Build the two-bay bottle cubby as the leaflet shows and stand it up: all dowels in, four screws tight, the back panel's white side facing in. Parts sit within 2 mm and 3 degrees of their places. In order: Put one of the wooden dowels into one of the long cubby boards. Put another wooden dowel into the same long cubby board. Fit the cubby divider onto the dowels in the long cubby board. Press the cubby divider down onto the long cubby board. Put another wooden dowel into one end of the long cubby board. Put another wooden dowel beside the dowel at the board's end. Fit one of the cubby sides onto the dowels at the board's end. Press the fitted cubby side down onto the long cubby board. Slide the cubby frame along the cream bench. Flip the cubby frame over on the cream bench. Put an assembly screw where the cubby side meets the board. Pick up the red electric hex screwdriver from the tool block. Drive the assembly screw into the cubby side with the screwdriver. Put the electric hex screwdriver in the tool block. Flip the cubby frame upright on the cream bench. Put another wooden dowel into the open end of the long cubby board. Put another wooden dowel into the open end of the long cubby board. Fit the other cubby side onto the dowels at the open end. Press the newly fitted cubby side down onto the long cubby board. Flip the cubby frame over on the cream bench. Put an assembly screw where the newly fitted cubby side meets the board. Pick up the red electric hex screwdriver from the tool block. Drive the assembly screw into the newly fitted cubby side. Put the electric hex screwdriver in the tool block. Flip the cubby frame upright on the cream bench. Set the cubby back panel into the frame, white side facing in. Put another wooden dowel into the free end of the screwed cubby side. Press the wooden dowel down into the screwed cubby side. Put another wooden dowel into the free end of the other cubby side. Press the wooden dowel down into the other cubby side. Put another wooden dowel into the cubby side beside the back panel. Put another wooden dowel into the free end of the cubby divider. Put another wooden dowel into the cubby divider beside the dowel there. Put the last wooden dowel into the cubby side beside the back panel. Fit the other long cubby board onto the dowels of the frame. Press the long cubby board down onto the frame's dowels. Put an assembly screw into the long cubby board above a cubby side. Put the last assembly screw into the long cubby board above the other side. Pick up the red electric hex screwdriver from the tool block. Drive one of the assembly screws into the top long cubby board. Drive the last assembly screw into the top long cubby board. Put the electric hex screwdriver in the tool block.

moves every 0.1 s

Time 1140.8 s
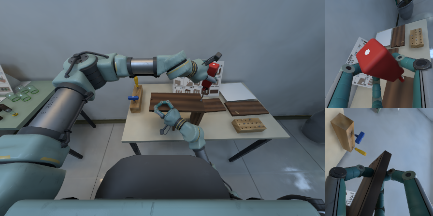C549 R494609354430499571501400499010t500481632i503507633m492508631e559640253 L555569367573545552555507417032t500538646i505485639m489486641e443544330 E500549

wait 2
L501502496i500531492m508531486
L501494495
L501483495
L502474495
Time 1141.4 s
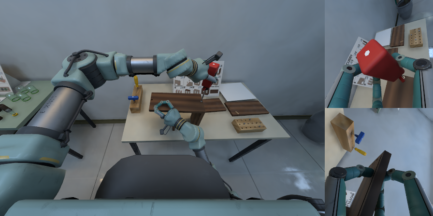C549 R494609353430499571501400499010t500481632i503507633m492508631e559640253 L555568366573547550554507416032t500539646i503486640m488487642e443542329 E500549

L501466496
L500464496i503531491m512530484
Rt500523483i476481466 L499473496
Rt500518488i480485476m518487480
